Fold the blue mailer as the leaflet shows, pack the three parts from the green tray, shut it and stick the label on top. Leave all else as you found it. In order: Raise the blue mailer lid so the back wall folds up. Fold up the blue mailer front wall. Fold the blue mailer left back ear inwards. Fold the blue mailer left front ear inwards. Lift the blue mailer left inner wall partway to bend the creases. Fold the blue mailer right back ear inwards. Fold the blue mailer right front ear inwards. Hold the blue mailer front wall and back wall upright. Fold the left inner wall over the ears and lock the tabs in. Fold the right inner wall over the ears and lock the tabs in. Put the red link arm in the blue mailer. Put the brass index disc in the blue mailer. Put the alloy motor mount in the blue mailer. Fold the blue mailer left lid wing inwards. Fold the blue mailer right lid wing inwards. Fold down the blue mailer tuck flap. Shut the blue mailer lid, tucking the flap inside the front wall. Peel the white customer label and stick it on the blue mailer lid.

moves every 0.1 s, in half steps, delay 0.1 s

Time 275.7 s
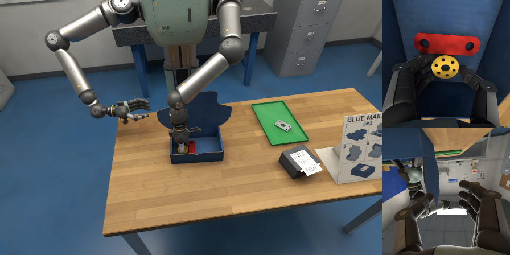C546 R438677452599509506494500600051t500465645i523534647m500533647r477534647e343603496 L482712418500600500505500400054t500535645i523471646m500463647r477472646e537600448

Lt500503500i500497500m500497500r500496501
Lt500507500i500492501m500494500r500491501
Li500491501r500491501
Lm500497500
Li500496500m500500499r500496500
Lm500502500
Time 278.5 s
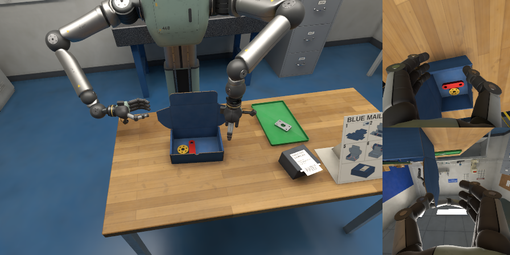C546 R438677452599509506494500600051t500465645i523534647m500533647r477534647e343604496 L542683420500600500474500403068t500544645i523459646m500458647r477459647e589574461

L604502508500514500500
L601504514500516500500
L600506525500518500500
L598510539500520500500e552516558
L589512548500520500500e549520562
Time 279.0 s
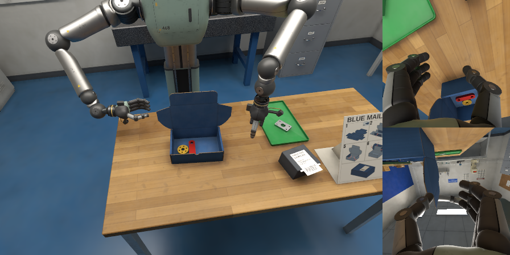C546 R438677452599509506494500600051t500465645i523534647m500533647r477534647e343603495 L570684424499600500460500409068t500544645i523459646m500458647r477459647e604573475

L588514556500520498500e550522570
L584512558500520498500e548522574
L586514560500522500500e538520573
L584516560500522500500e536524575
L584514558500522500500
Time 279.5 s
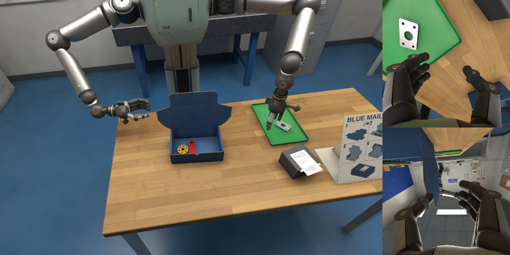C546 R438677452599509506494500600051t500465645i523534647m500533647r477534647e343603495 L594688439500600500442500419068t500544645i523459646m500458647r477459647e618578495

L584512558500520500500
L582512556500520500500
L569510548500518498500
L548508536500512498500
L526504519500506500500
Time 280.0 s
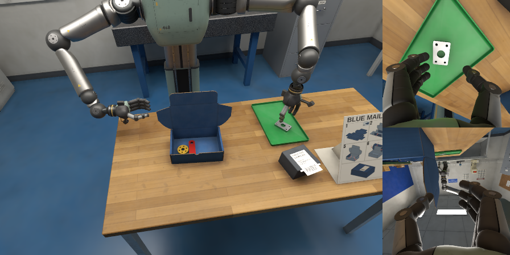C546 R438676452599509506494500600051t500465645i523534647m500533647r477534647e343603495 L615692452500600500428500430068t500544645i523459646m500458647r477459647e625582515

hold
hold
hold
hold
hold
hold
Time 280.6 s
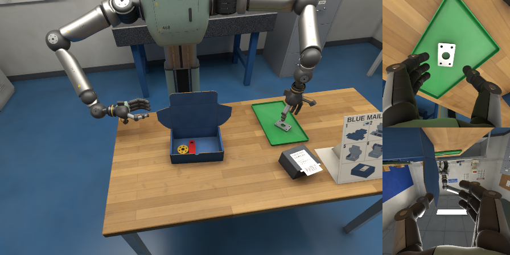C546 R438677452599509506494500600051t500465645i523534647m500533647r477534647e343604495 L617692454500600500427500431068t500544645i523459646m500458647r477459647e625582517

L498498502
hold
L498498502
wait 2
L498512504
L498528504
L498542504
L496550502
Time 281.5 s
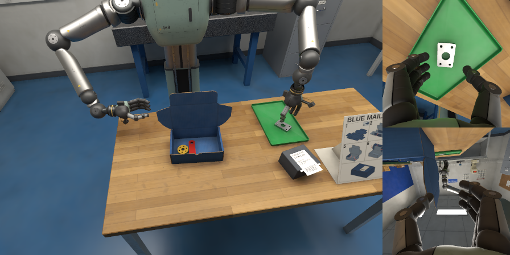C546 R438677452599509506494500600051t500465645i523534647m500533647r477534647e343603495 L617694454500600500427500431068t500544645i523459646m500458647r477459647e625583516

L496556502
L498554502
L500544504
L500532504
L500516502
